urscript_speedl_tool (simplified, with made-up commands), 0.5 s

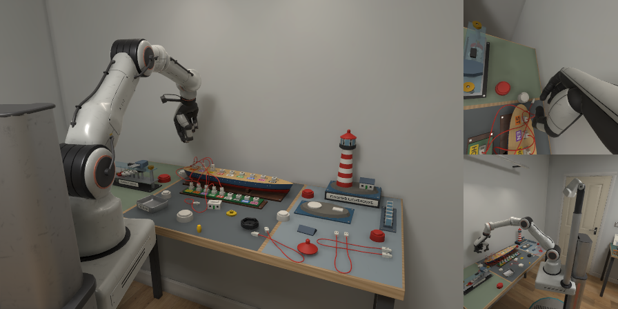R -209 365 1403, 17 98 -12, -43 18 89, 7, tips 24 47 154, 25 87 156, 9 62 105, -14 57 94, -31 55 84. Base. Camera 534, -1 29 96, 100 2 0

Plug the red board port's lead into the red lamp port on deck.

speedl(in_tool([-0.025, 0.061, 0.070, -0.38, -0.41, -1.10]), a=5)
rq_move(242)
set_thumb([0.000, 0.000, 0.000])
set_index([0.000, 0.000, 0.000])
set_middle([0.000, 0.000, 0.000])
set_ring([0.000, 0.000, 0.000])
set_little([0.000, 0.000, 0.000])
set_base([0.000, 0.000, 0.000])
